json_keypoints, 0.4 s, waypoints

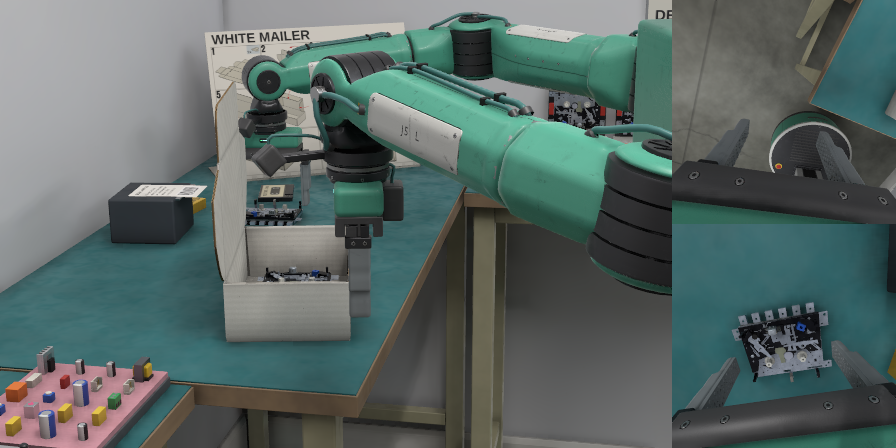R 676 -510 39, -2 -1 -100, 99 -17 -1, 109. L 536 279 142, 0 0 -100, -1 -100 0, 80. Base. Camera 549 1372 524, 1 -96 -27, -100 0 -2
{"right": {"points": [678.3, -508.6, 159.1, 612.6, -499.1, 40.1, 740.0, -521.1, 38.2]}, "left": {"points": [535.4, 279.3, 262.2, 535.3, 229.1, 142.3, 536.3, 329.1, 142.1]}, "base": [0.0, 0.0, 0.000]}

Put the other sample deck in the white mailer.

{"right": {"points": [677.4, -508.7, 133.4, 624.3, -501.1, 13.8, 728.2, -519.1, 13.0]}, "left": {"points": [535.3, 279.6, 262.2, 535.3, 229.4, 142.4, 536.2, 329.4, 142.1]}, "base": [-0.4, 0.0, 0.000]}
